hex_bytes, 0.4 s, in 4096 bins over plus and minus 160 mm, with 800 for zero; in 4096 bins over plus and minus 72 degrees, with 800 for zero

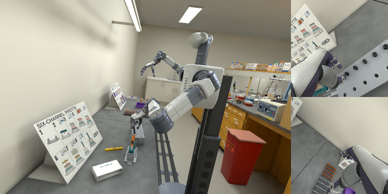R 36 102 1436, 0 100 0, -100 0 -2, 96, tips 15 -12 123, 21 106 124, 4 106 125, -13 107 122, -28 104 102. L -21 458 1011, 0 100 -1, 100 0 7, 11, tips 15 -28 124, 15 -65 126, 6 -43 73, -10 -40 66, -22 -39 59. Base. Camera 565, 3 22 98, 99 -12 0

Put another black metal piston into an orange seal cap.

8008008008008008000008008008008008008008008008008008008008008008007FF80085F800800800E27800800800800800800800800800800800800800800800800800800
